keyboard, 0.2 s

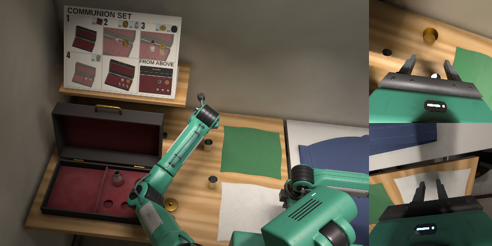R 446 1297 741, -1 100 0, -9 0 -100, 30. L 143 1257 1101, 0 85 53, 100 -1 2, 74. Base. Camera 1355, 4 75 66, 100 -6 0

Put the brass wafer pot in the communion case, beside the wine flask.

L> d5 f9 w37 i1 q4
